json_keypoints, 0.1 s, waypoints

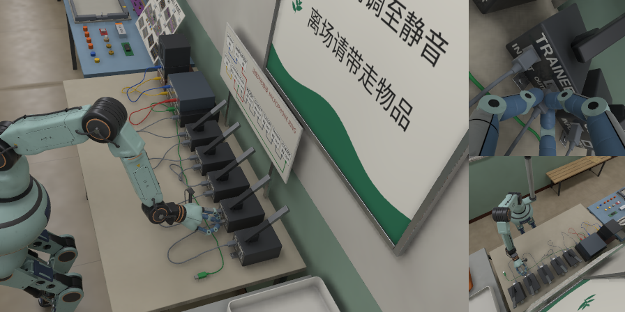R 599 -267 50, 87 -2 -50, 24 -86 46, 8, tips 0 -13 146, 5 3 143, -14 9 146. Base. Camera 129 -1200 1358, 34 64 -69, 93 -35 13
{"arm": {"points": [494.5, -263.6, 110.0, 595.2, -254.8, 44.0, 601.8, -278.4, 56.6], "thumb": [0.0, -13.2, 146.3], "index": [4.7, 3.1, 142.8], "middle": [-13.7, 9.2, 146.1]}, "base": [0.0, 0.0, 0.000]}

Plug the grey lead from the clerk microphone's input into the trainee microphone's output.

{"arm": {"points": [497.6, -264.9, 107.6, 599.3, -259.2, 43.3, 604.1, -276.3, 52.4], "thumb": [-1.0, -2.0, 140.3], "index": [4.2, 3.0, 142.5], "middle": [-2.6, -5.7, 137.1]}, "base": [0.0, 0.4, 0.000]}
